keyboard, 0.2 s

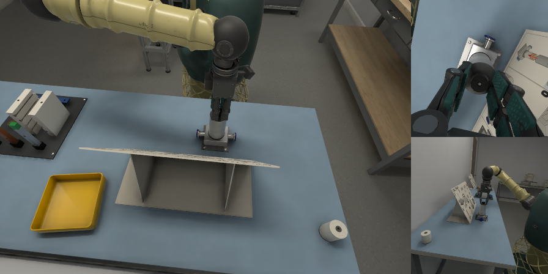R 57 482 427, 0 100 0, 1 0 -100, 37. Base. Camera 1504, 2 83 56, 100 -3 0

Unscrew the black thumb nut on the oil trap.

> e24
